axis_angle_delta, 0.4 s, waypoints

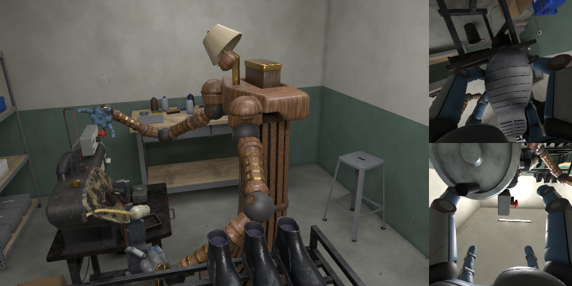R 761 -257 1293, 18 98 -1, -70 14 70, 195, tips 0 -108 179, 110 0 179, 0 110 179, -110 0 179. L 633 357 826, 40 -87 -30, 77 49 -40, 96, tips 0 78 178, 37 -8 177, 1 -37 178, -76 14 178. Base. Camera 635 1615 1823, -26 -90 -36, -96 29 -4

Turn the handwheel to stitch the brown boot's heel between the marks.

right position: -0.2 0.0 -0.1; rotation: 0.63 0.65 0.42 0.9; thumb: 0.0 0.2 0.1; index: 0.0 0.0 0.0
left position: -0.3 0.0 -0.1; rotation: 0.48 -0.80 -0.36 2.5; gripper: 8.1; thumb: 0.1 -3.5 -0.5; index: -3.6 2.8 -2.3; middle: -0.1 4.1 -2.3; ring: 4.1 -3.8 -1.0
base: 0.1 0.0 0.0
